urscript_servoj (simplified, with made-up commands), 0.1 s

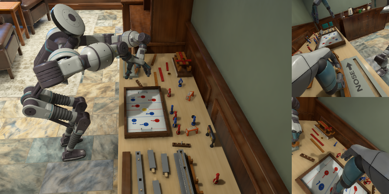R joints 65 121 -12 134 99 -53 41, 543 -400 231, 0 0 -100, 100 0 0, 119, tips 21 -14 152, 30 130 154, 6 130 155. L joints 107 29 -61 98 108 -87 -31, 651 -34 46, -27 3 -96, 22 98 -3, 4, tips 24 -39 132, 27 -73 135, 9 -56 78. Torso joints 227. Base. Camera 136 -1679 1127, 27 73 -63, 94 -33 2
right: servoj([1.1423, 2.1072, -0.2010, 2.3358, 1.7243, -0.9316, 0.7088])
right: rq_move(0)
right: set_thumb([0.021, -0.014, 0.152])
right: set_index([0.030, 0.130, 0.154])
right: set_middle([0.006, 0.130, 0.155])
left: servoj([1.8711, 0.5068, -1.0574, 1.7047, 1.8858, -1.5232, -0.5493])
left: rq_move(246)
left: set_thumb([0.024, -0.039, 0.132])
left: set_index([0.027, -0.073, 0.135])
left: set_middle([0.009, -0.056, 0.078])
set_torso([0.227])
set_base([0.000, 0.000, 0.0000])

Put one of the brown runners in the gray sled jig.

left: servoj([1.8693, 0.5030, -1.0601, 1.6952, 1.8889, -1.5286, -0.5475])
left: rq_move(255)
left: set_thumb([0.025, -0.047, 0.129])
left: set_index([0.029, -0.065, 0.132])
set_base([0.000, 0.000, 0.0001])
